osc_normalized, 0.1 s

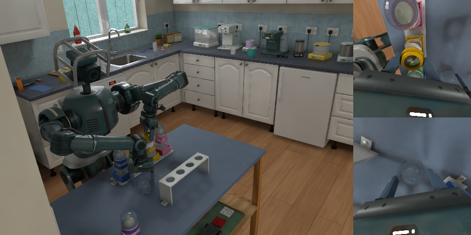R 442 -56 46, 1 0 -100, -74 -67 0, 76. L 293 141 157, -17 -1 -99, 92 -35 -16, 58. Base. Camera 1288 -745 867, -61 67 -42, 76 65 -6

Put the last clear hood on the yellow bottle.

[-0.003, -0.003, -0.039, 0.000, 0.000, 0.000, -0.38, -0.001, 0.000, -0.025, 0.028, 0.017, 0.094, 0.03, 0.000, 0.000, 0.000]
